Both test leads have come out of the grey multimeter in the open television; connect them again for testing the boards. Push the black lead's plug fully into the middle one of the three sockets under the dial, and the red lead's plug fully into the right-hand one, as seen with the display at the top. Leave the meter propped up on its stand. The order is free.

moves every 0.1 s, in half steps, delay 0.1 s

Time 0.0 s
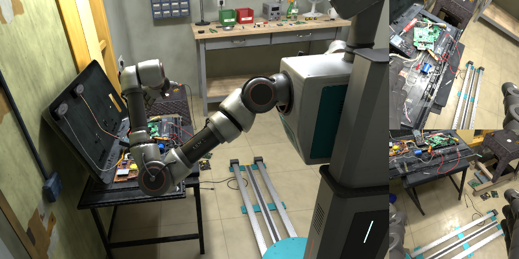C531 R595620540426560532532489594126t500425645i523574647m500574647r477574647e710627512 L459608502498566575589467532126t500576645i523426647m500426647r477426647e464631403

hold
Ri500503499r500503499
Ri500511495r500511495
Ri500517491r500517491
Ri500521487r500521487
Ri500516489r500516489
Ri500511492r500511492
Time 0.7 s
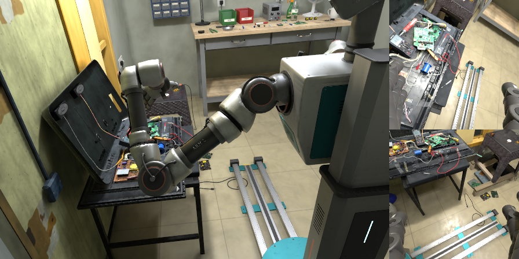C531 R595620540426560532532489594126t500425645i523589639m500574647r477589639e710627512 L459608502498566575589467532126t500576645i523426647m500426647r477426647e464631403

Ri500507495r500507495
Ri500505496r500505496
Rt500501500
R500488500t500506500m500494500
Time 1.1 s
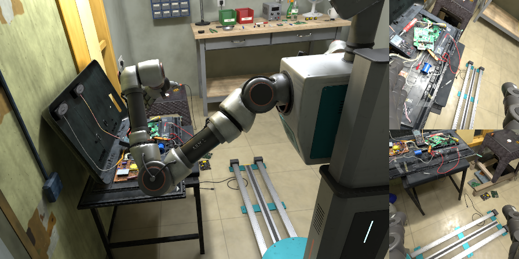C531 R595620540426560532532489594126t500424645i523602629m500574647r477602629e710627512 L459608502498566575589467532126t500576645i523426647m500426647r477426647e464631403

R500470500t500512500m500489500
R500458500t500511500m500489500
R500454500t500510499m500490499
R500466500t500507499m500489499
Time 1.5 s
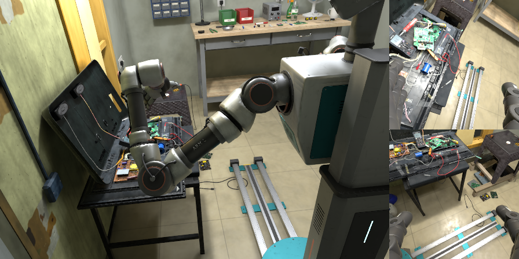C531 R595614540426560532532489594111t500434645i523600632m500563647r477600632e708624515 L459608502497566575589467532126t500576645i523426647m500426647r477426647e464631403

Rt500506500m500489500
Rt500506500m500488500
R500500500t500507500m500487500
Rt500508500m500488500
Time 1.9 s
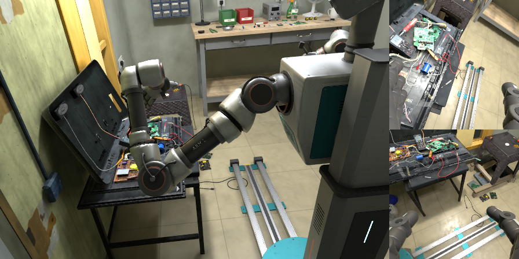C531 R595610540426560532532489594091t500442645i523600632m500550647r477600632e707621517 L459608502497566575589467532126t500576645i523426647m500426647r477426647e464631403

R500498500t500509500m500488500 L500498500
R500490500t500509500m500488500e498492500 L500490500e500490500
R500478500t500509500m500488500e498480500 L500478500e500478500
R500468500t500509500m500488500e500468500 L500468500e500468500
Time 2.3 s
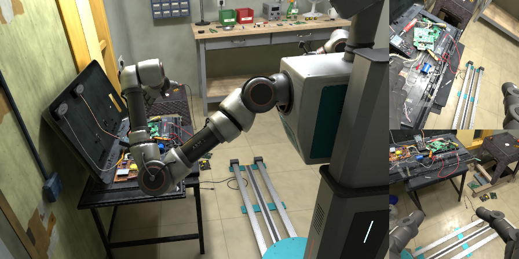C531 R595609540426560532532489594067t500450645i523600632m500536647r477600632e707620517 L459607502498566575589467532126t500576645i523426647m500426647r477426647e464630403

R500458500t500509500m500488500e500460502 L500458500e498460502
R500452500t500510500m500488500e497454504 L500452500e495454503
R500454500t500511500m500488500e497456504 L500454500e496456501
R500462500t500512500m500495500e500462500 L500462500e500462500
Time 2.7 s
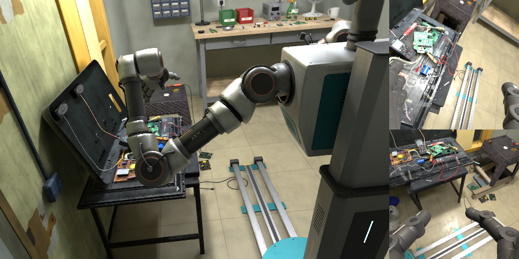C531 R595600540426560532532489594043t500460645i523600632m500521647r477600632e707612517 L459598502498566575589467532126t500576645i523426647m500426647r477426647e463622403

R500464500t500512500m500495500e500462498 L500462500e502462500
R500458500t500513500m500496500e500458500 L500458500e500458500
R500460500t500513500e500460500 L500460500e500460500
R500462500t500513500e500462500 L500462500e500462500
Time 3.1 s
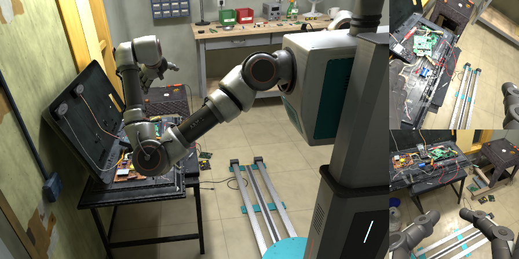C531 R595590540426560532532489594023t500473645i523600632m500514647r477600632e707602517 L459588502498566575589467532126t500576645i523426647m500426647r477426647e463613403

R500462500t500506498i500502498m500491497r500502498e500462500 L500462500e500462500
R500460500t500512495i500499500m500480491r500499500e500460500 L500460500e500460500
R500462500t500503499i500504496m500502500r500504496e500460498 L500462500e502460498
R500460500t500501501i500503498m500508503r500503498e500460498 L500460500e502460500
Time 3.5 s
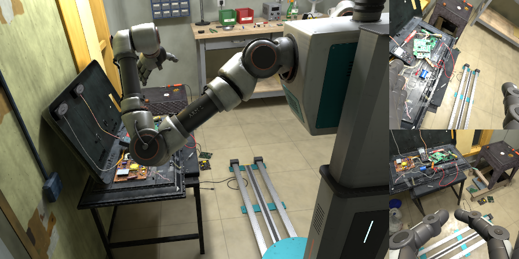C531 R595582540426560532532489594001t500485644i523598633m500504644r477598633e707594517 L459580502498566575589467532126t500576645i523426647m500426647r477426647e463604404

R500458500i500505495r500505495e500458500 L500458500e500458500
R500460500e500458500 L500460500e500458500
R500466500e502462498 L500466500e502462498
R500474500e503470494 L500474500e507470495
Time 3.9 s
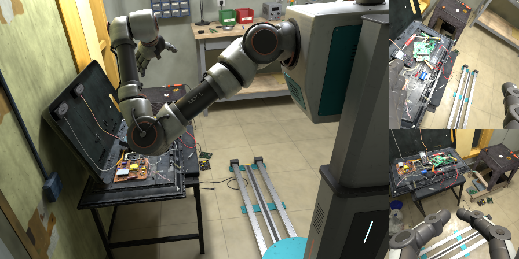C531 R595572540426560532532489594007t500486645i523601630m500511647r477601630e707584517 L459571502498566575589467532126t500576645i523426647m500426647r477426647e463595403

R500486498 L500486500
Ri500501500r500501500
hold
hold
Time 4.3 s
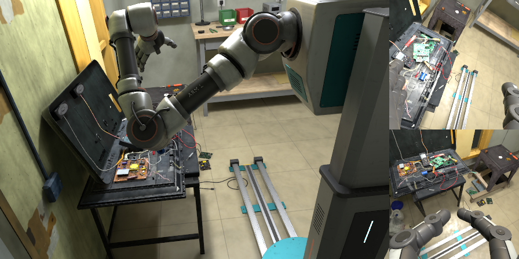C531 R596569540426560532532489594008t500486645i523603629m500512647r477603629e707581517 L459567502497566575589467532126t500576645i523426647m500426647r477426647e464591403

hold
hold
R500500500 B500500502
B502500506
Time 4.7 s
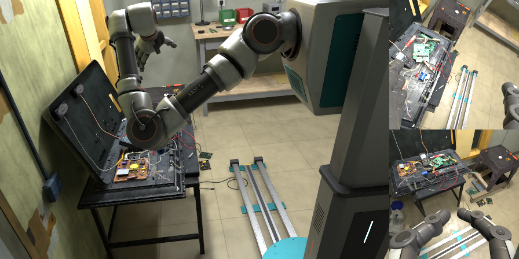C531 R595569540426560532532489594008t500486645i523603629m500512647r477603629e707580517 L459567502497566575589467532126t500576645i523426647m500426647r477426647e464591403

B504500513
B506500520
B507500526
B509500532
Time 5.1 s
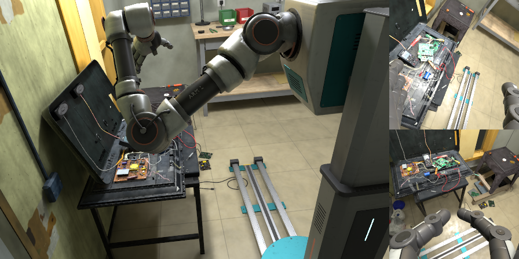C531 R589569541425560528528489596008t500486645i523603629m500512647r477603629e703581522 L455567497494566575587467536126t500576645i523426647m500426647r477426647e465591399

B512499538
B514499544
B516499549
B518497554
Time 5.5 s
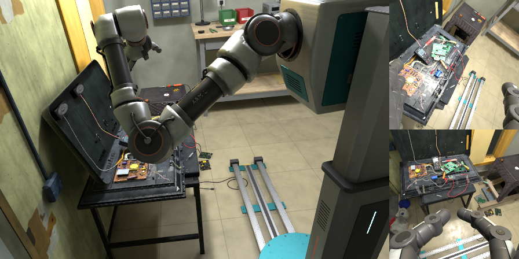C531 R574569544422560519515489598008t500486645i523603629m500512647r477603629e690581538 L447567483485566574582467547126t500576645i523426647m500426647r477426647e468591388

B519496559
B521496564
B523494568
B525491571
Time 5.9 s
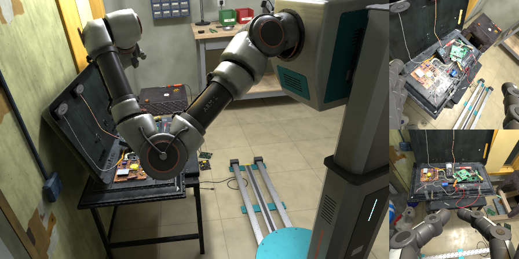C531 R551569545420560504497489599008t500486645i523603629m500512647r477603629e668581560 L438567461471566570572467561126t500576645i523426647m500426647r477426647e476591372

B526490574
B527488577
B527485579
B527483580
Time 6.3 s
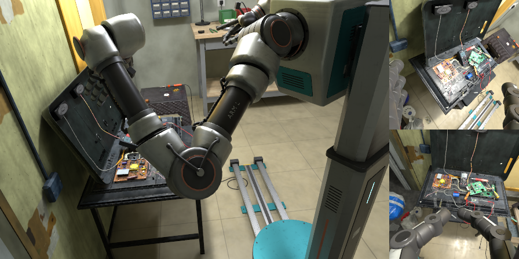C531 R526569543421560485473490596008t500486645i523603629m500512647r477603629e636580584 L435567435456566561556467576126t500576645i523426647m500426647r477426647e492591357

B527482581
B526480582
B524477582
B522476582
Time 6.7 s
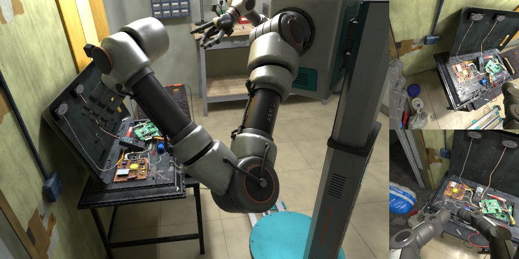C531 R503569535428560465450490586008t500486645i523603629m500512647r477603629e599580602 L442567407442566548535467588126t500576645i523426647m500426647r477426647e517591347

B521476581
B518475580
B516475577
B514476575
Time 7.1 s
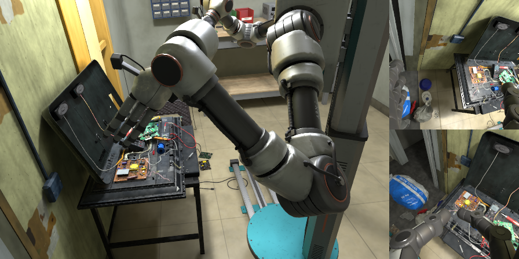C531 R487569522439560448430490571008t500486645i523603629m500512647r477603629e563580611 L460567384432566532511467594126t500576645i523426647m500426647r477426647e548591343

B511476572
B510477569
B508478565
B505480560
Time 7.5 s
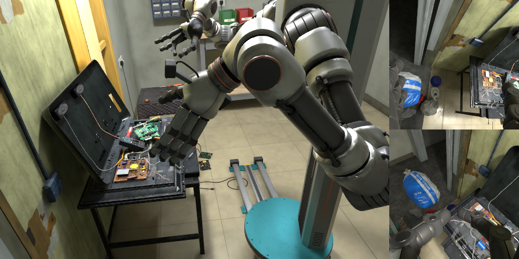C531 R479569508452560436416489554008t500486645i523603629m500512647r477603629e532580611 L483567367426566516491467594126t500576645i523426647m500426647r477426647e577591347

B504482556
B504484551
B502486546
B501488540
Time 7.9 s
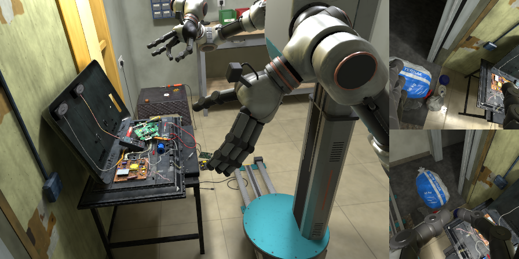C531 R477569495463560429408489539008t500486645i523603629m500512647r477603629e510580606 L505567357425566503475467591126t500576645i523426647m500426647r477426647e602591354

B501490534
B500492528
B500493522
B500495515
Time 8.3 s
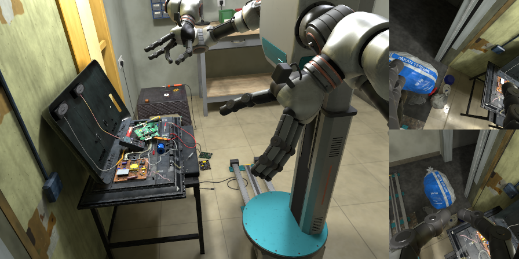C531 R477569487470560426405489529008t500486645i523603629m500512647r477603629e498580600 L519567352425566495466467588126t500576645i523426647m500426647r477426647e617591359

B500498509
hold
hold
hold
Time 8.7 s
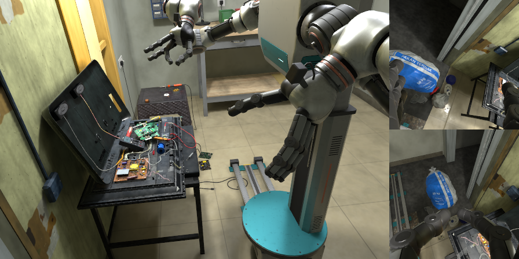C531 R478569485472560425404489527008t500486645i523603629m500512647r477603629e495580598 L522567351425566494464467587126t500576645i523426647m500426647r477426647e621591361

hold
hold
R502500500498500498500
R505498495495500493500
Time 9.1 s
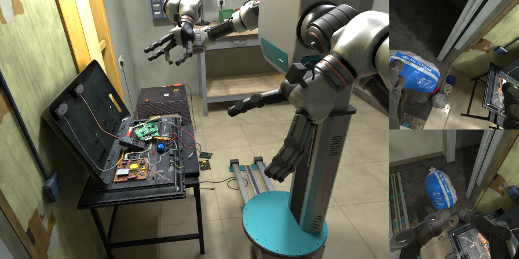C531 R478569485472560425404490527008t500486645i523603629m500512647r477603629e495580598 L522567351425566494464467587126t500576645i523426647m500426647r477426647e621591361

R512494490490502486500e502506498
R519490485483504477500e504508499
R525488480477506468500e506514499
R530480476470506457500e509520497
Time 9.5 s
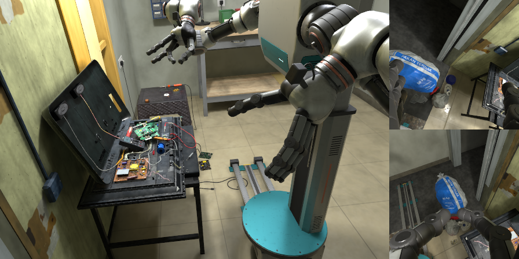C531 R481567482478555420405506530008t500486645i523603629m500512647r477603629e496582598 L522567351425566494464467587126t500576645i523426647m500426647r477426647e621591361

R534472475466506446500e512526498
R536464475461508437500e515526496
R534454477457510426500e519534497
R529444482455508414500e521538495
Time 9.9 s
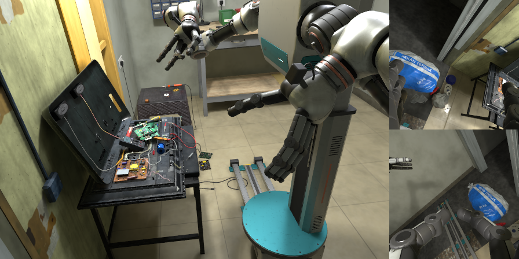C531 R489560477494538408420554527008t500486645i523603629m500512647r477603629e498587597 L522567351425566494464467587126t500576645i523426647m500426647r477426647e621591361

R520436489452506403500e525540496
R509430497452504393500e527542494
R493426507449502385500e532546493
R473424518449500376500e533548493
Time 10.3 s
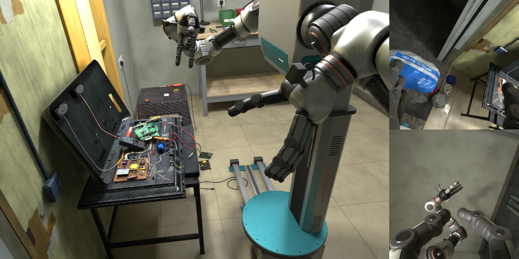C531 R493544475506503400484599502008t500486645i523603629m500512647r477603629e503594596 L522567351425566494464467587126t500576645i523426647m500426647r477426647e621591361

R451430531446496368500e538548492
R428444543443492363500e542550492
R408462554441488361500e544550491
R391486562437484360500
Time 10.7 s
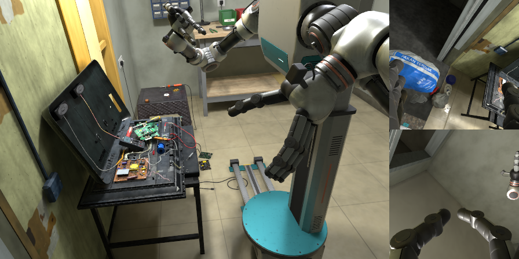C531 R480529483491463408575558469008t500486645i523603629m500512647r477603629e510603595 L522567351425566494464467587126t500576645i523426647m500426647r477426647e621591361

R378514568431484360500
R371546573429486361500
R373578573424486365500e548542489
R379608572422490368500e549540487
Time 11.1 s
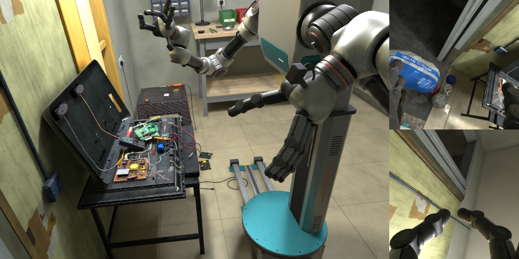C531 R452535498451451428583447480008t500486645i523603629m500512647r477603629e519612594 L522567351425566494464467587126t500576645i523426647m500426647r477426647e621591361

R392632570421496374500e551538488
R413654563422502380500e550534490
R431670562423510387500e548530489
R447684565426520393500e546528489
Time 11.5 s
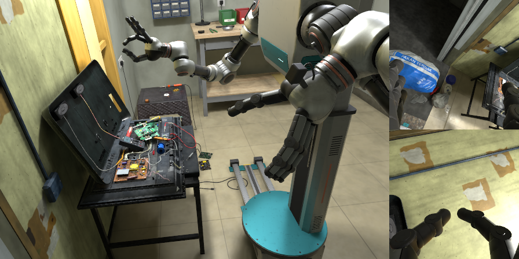C531 R429566514417478449505406533008t500486645i523603629m500512647r477603629e530620592 L522567351425566494464467587126t500576645i523426647m500426647r477426647e621591361

R462700573431532396500e547526485
R481712584441544402500e545526483
R505708586449550411500e543524483
R526690579458552420500e539520484
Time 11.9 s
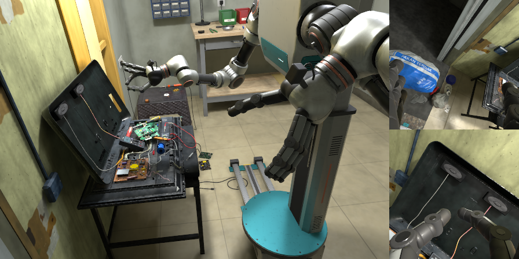C531 R422611531408527472462451578008t500486645i523603629m500512647r477603629e541626590 L522567351425566494464467587126t500576645i523426647m500426647r477426647e621591361

R542668569467548430500e535514485
R550642556473544441500e530512487
R552616545480538450500e524510488
R547588534486530461500e518508491
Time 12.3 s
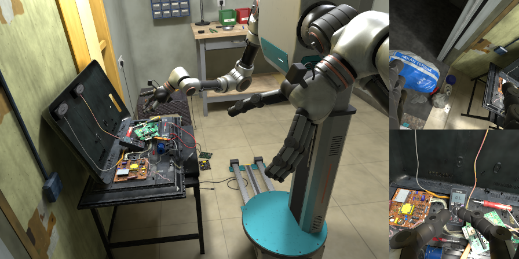C531 R432647546424564489478491597008t500486645i523603629m500512647r477603629e549630588 L522567351425566494464467587126t500576645i523426647m500426647r477426647e621591361

R537560522490522472500e513506492
R522536512495514483500e505502495
R509516506499506492500
hold
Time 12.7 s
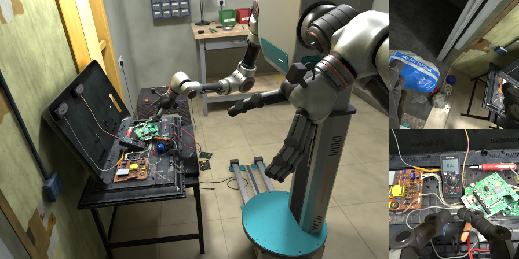C531 R439659550436576494492500600008t500486645i523603629m500512647r477603629e553631586 L522567351425566494464467587126t500576645i523426647m500426647r477426647e621591361

hold
R510516504509500491500
R521532507517498482500
R525540510522498479500
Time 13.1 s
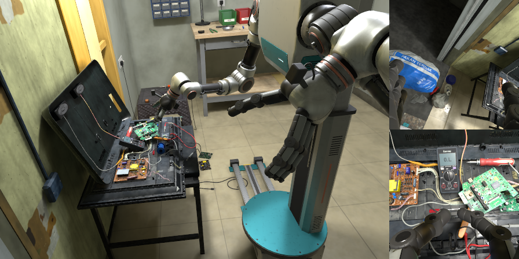C531 R441662551440580498491496600008t500486645i523603629m500512647r477603629e552631586 L522567351425566494464467587126t500576645i523426647m500426647r477426647e621591361

R524544512524498475500
R527548510524496473500
R529548511524496473500
R527548510524498475500e477496490
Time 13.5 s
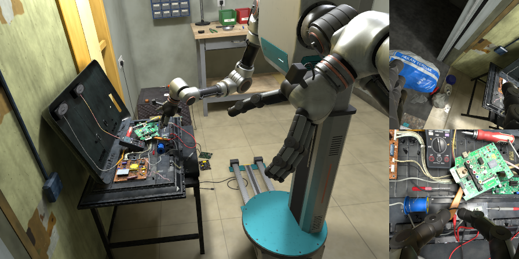C531 R447672554455588512486480597008t500486645i523603629m500512647r477603629e549630584 L522567351425566494464467587126t500576645i523426647m500426647r477426647e621591361

R525546510524498475500
R523544510520498479500
R517542505515498484500
R512540502508500489500
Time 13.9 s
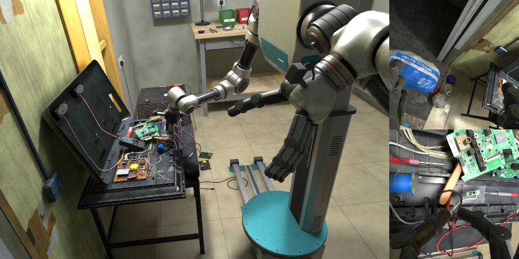C531 R452682556470592526481467592008t500486645i523603629m500512647r477603629e545630581 L522567351425566494464467587126t500576645i523426647m500426647r477426647e621591361

R504538503503500496500
R498532500
R494524501
R486512502
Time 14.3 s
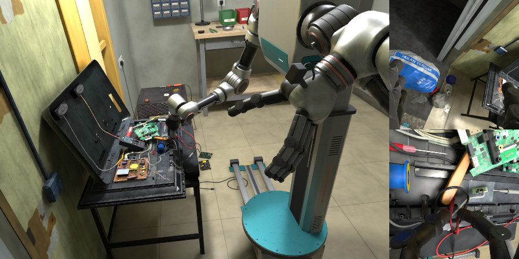C531 R453690557472592528479465591008t500486645i523603629m500512647r477603629e544630579 L522567351425566494464467587126t500576645i523426647m500426647r477426647e621591361

R481504503
R481500505
R483500507
hold
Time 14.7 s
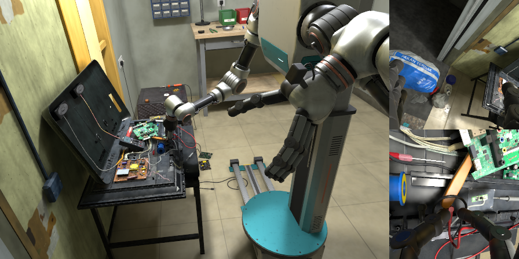C531 R449691557472592528479465592008t500486645i523603629m500512647r477603629e541629578 L522567351425566494464467587126t500576645i523426647m500426647r477426647e621591361

R496500501
hold
hold
R502498500m500501500
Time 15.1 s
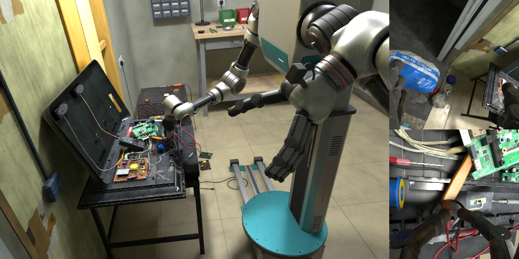C531 R448691558472592528479466592008t500486645i523603629m500512647r477603629e540629577 L522567351425566494464467587126t500576645i523426647m500426647r477426647e621591361

R504492499t500496500m500504500e501498508
R506486499
R504482499498500498500t500497500
R500480498493500493500m500501500
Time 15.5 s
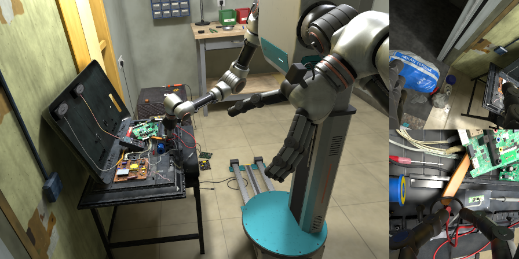C531 R449689558472592528479466592014t500483645i523603629m500515647r477603629e541629579 L522567351425566494464467587126t500576645i523426647m500426647r477426647e621591361

R496486501486500484500
R493498503481500477500
R494504501478500472500
R494502501476500472500
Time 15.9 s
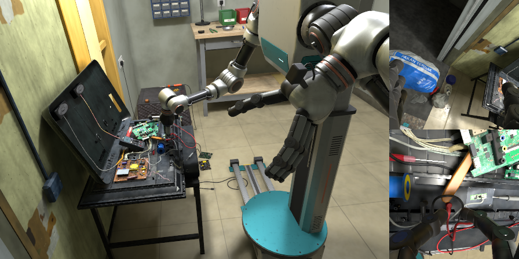C531 R449687558485597517475479595015t500483645i523603629m500516647r477603629e537627579 L522567351425566494464467587126t500576645i523426647m500426647r477426647e621591361

R493504503476500472500
R493504503478500474500
R496502501486502484500
R498500500495502495500
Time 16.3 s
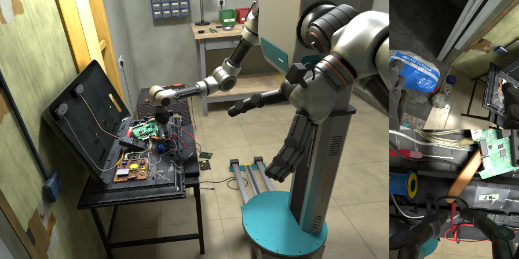C531 R448688558505600501474501596015t500483645i523603629m500516647r477603629e528623577 L522567351425566494464467587126t500576645i523426647m500426647r477426647e621591361

R500498500
hold
Rt500503500m500497500
R500504498t500505500m500495500
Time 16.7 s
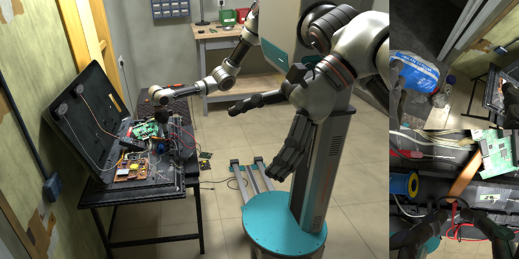C531 R448688558506600499474502597015t500483645i523603629m500515647r477603629e527623577 L522567351425566494464467587126t500576645i523426647m500426647r477426647e621591361

R502506498t500505500m500495500
R502508498t500503499m500496498
R500512498500498502500t500511496i500498502m500483493r500498502
R500514498t500503499i500499500m500495498r500499500
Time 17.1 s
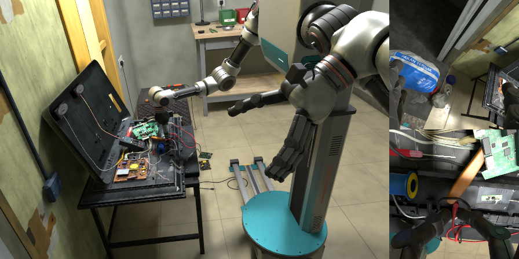C531 R448690557505600499474502597004t500488644i523603629m500510646r477603629e528623576 L522567351425566494464467587126t500576645i523426647m500426647r477426647e621591361

R500514500500500500500t500508497i500498502m500489495r500498502
R500508500t500498501i500501499m500505502r500501499
Ri500504497r500504496
Ri500503497r500503497
